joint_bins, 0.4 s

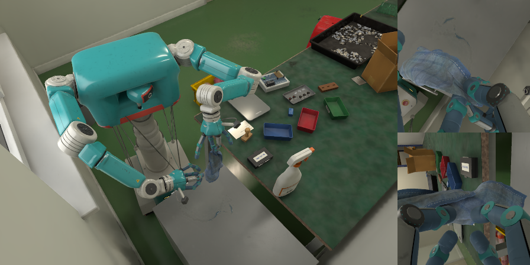R joints 103 17 -127 62 53 45 -82, 536 111 859, -5 94 -35, -70 -28 -66, 24, tips 0 -19 122, 18 0 122, 0 18 121, -18 0 121. L joints 72 51 -40 108 -109 99 71, 523 187 971, 39 -12 -91, 92 15 37, 0, tips 0 9 125, 75 0 122, 0 -3 127, -75 0 122. Torso joints 346. Camera 1002 -49 1756, -58 22 -79, 41 91 -5

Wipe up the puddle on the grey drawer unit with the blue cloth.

117 109 131 87 105 148 153 58 128 123 131 136 128 132 128 136 132 121 128 132 128 128 128 128 128 128 128 0 128 128 128 128 128 128 128 128 128 128 128 128 128
